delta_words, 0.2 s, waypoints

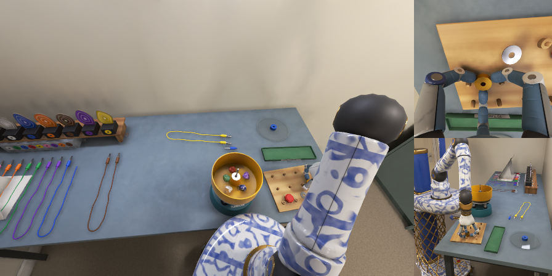R 455 738 317, -1 100 0, -92 -1 40, 31, tips 0 -23 133, 21 12 132, -20 12 132. Base. Head 19 52. Camera 752, 0 79 61, 100 0 0

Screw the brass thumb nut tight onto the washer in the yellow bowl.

R close 8t500503500i495498500m505498501 B500500500
